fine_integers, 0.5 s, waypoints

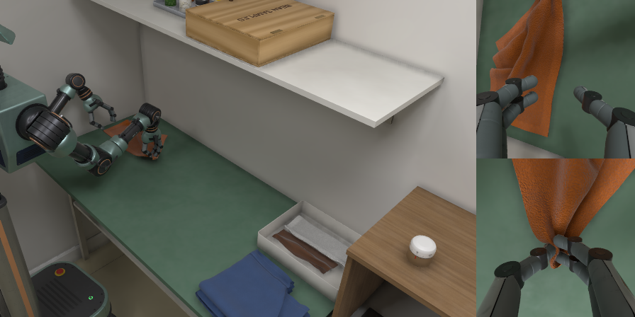R 589 -113 47, 8 13 -99, 97 -22 5, 0, tips 0 -8 146, 12 5 148, -12 6 146. L 548 135 130, 28 -39 -88, -95 4 -32, 46, tips 0 32 145, 12 -31 147, -12 -31 147. Base. Camera -540 -1424 1243, 66 48 -58, 61 -79 4
58915,-11290,4731,-24118,-19252,-2216,0,0,-761,14598,1152,535,14754,-1151,634,14581,54786,13462,13011,19928,-22263,7653,4552,0,3208,14526,1152,-3058,14652,-1151,-3050,14675,0,0,0

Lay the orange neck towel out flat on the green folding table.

58871,-11322,4742,-24118,-19243,-2212,0,0,1325,13463,1152,-1234,13870,-1151,-690,13959,61716,23442,6654,21401,-24134,624,4580,0,3218,14523,1152,-3041,14655,-1151,-3039,14681,2,-20,-1
